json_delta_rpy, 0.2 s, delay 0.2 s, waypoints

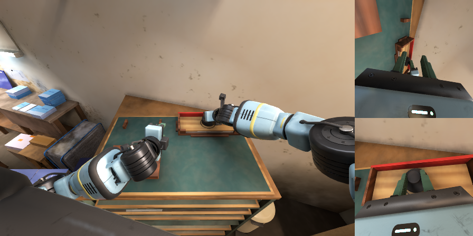R 721 0 945, 70 31 -64, 40 -92 -1, 33. L 474 174 1028, 91 6 -42, 42 3 91, 38. Base. Head 15 41. Camera 131 22 1423, 73 19 -66, 26 -97 0

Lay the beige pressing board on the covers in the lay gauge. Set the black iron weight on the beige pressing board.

{"right": {"position": {"x": 0.1, "y": -0.1, "z": -2.8}, "rotation": {"roll": -0.4, "pitch": -0.5, "yaw": -0.1}, "grip": 0.00}, "left": {"position": {"x": 0.3, "y": 0.0, "z": 0.2}, "rotation": {"roll": 0.1, "pitch": -0.2, "yaw": 0.5}}, "base": {"forward": -0.3, "left": -0.3, "turn_left": 0.0}}
